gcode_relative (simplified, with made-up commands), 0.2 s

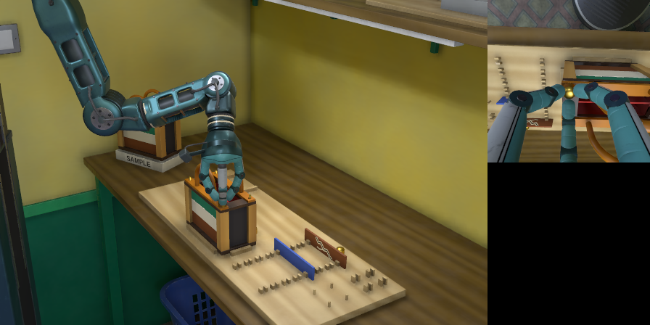R 433 -111 172, 0 0 -100, 6 100 0, 14, tips 0 -15 153, 14 8 153, -13 7 152. Base. Camera 332 -1420 813, 10 91 -39, 99 -12 -1

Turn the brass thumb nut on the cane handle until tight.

G91 G1 X0.7 Y0.0 Z1.8 A0.3 B-0.1 C24.6 S13.5
M100 (index) -0.9 -0.3 -0.9
